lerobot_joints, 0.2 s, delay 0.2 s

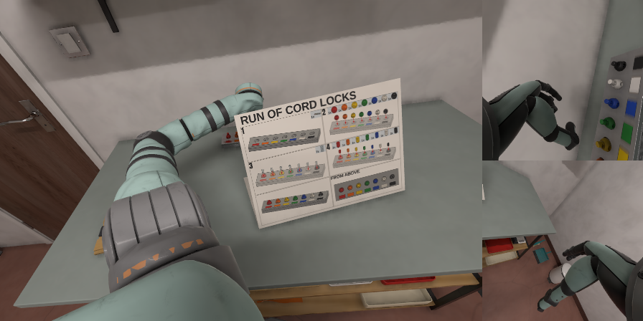R joints 104 82 -65 132 -129 103 -136, 428 -185 278, -1 0 -100, 100 0 -1, 81, tips 13 -10 103, 18 89 104, 3 90 105. L joints -3 74 16 94 47 -79 60, 424 693 103, -5 47 -88, -79 -56 -25, 33, tips 13 -10 91, 13 -75 99, 5 -37 63. Torso joints 227. Base. Head 62 39. Camera 107 77 516, 26 68 -68, 88 -46 -13
{"right_j1.pos": 104.2, "right_j2.pos": 81.8, "right_j3.pos": -64.9, "right_j4.pos": 132.3, "right_j5.pos": -129.3, "right_j6.pos": 102.6, "right_j7.pos": -135.6, "right_grip.pos": 100, "right_thumb_x.pos": 12.6, "right_thumb_y.pos": -10.4, "right_thumb_z.pos": 103.3, "right_index_x.pos": 17.8, "right_index_y.pos": 89.0, "right_index_z.pos": 104.3, "right_middle_x.pos": 3.4, "right_middle_y.pos": 89.6, "right_middle_z.pos": 105.3, "left_j1.pos": -2.6, "left_j2.pos": 73.7, "left_j3.pos": 15.8, "left_j4.pos": 94.2, "left_j5.pos": 47.1, "left_j6.pos": -79.1, "left_j7.pos": 59.7, "left_grip.pos": 41, "left_thumb_x.pos": 13.1, "left_thumb_y.pos": -10.1, "left_thumb_z.pos": 90.9, "left_index_x.pos": 12.7, "left_index_y.pos": -75.2, "left_index_z.pos": 99.0, "left_middle_x.pos": 5.1, "left_middle_y.pos": -36.8, "left_middle_z.pos": 62.7, "t1.pos": 227.2, "forward.pos": 0.0, "left.pos": 0.0, "turn_left.pos": 0.0, "pan.pos": 62.5, "tilt.pos": 39.4}

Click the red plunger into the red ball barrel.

{"right_j1.pos": 104.2, "right_j2.pos": 81.7, "right_j3.pos": -64.9, "right_j4.pos": 132.3, "right_j5.pos": -129.4, "right_j6.pos": 102.6, "right_j7.pos": -135.6, "right_grip.pos": 100, "right_thumb_x.pos": 12.6, "right_thumb_y.pos": -10.3, "right_thumb_z.pos": 103.3, "right_index_x.pos": 17.8, "right_index_y.pos": 89.0, "right_index_z.pos": 104.3, "right_middle_x.pos": 3.4, "right_middle_y.pos": 89.6, "right_middle_z.pos": 105.3, "left_j1.pos": -9.8, "left_j2.pos": 74.2, "left_j3.pos": 16.4, "left_j4.pos": 97.6, "left_j5.pos": 31.1, "left_j6.pos": -71.7, "left_j7.pos": 56.4, "left_grip.pos": 29, "left_thumb_x.pos": 14.0, "left_thumb_y.pos": -16.5, "left_thumb_z.pos": 90.6, "left_index_x.pos": 12.8, "left_index_y.pos": -68.3, "left_index_z.pos": 91.1, "left_middle_x.pos": 5.1, "left_middle_y.pos": -37.1, "left_middle_z.pos": 62.3, "t1.pos": 227.2, "forward.pos": -0.1, "left.pos": 0.2, "turn_left.pos": 0.0, "pan.pos": 62.4, "tilt.pos": 39.4}
